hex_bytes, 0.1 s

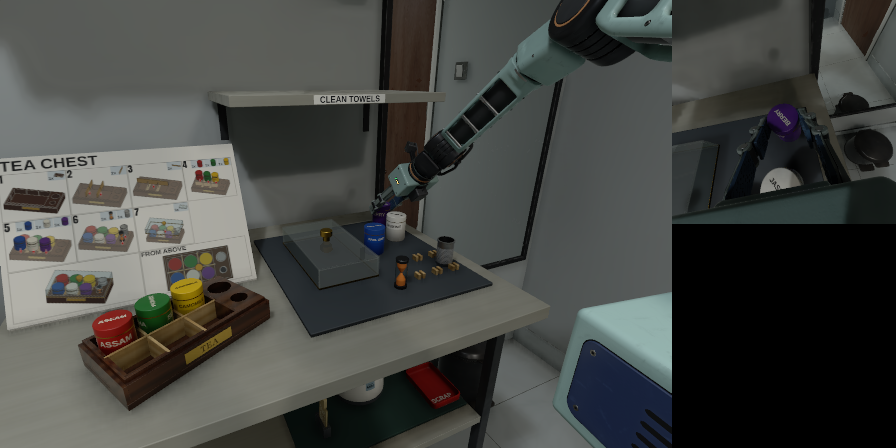R 133 321 968, -35 67 65, 88 0 47, 48. Camera 393, 0 36 93, 100 0 0

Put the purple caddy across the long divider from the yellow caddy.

85A7C87A480A8017F7B8B
